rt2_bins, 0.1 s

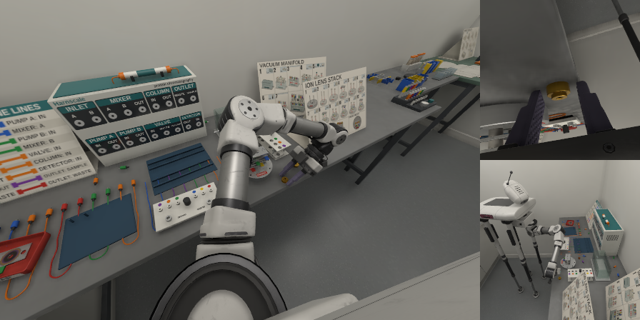R 569 -293 16, -11 70 -71, -99 -15 1, 38. Base. Camera 248 -21 505, 67 -18 -71, -26 -96 0

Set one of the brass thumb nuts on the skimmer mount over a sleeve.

0 128 128 128 128 128 128 255 128 128 128
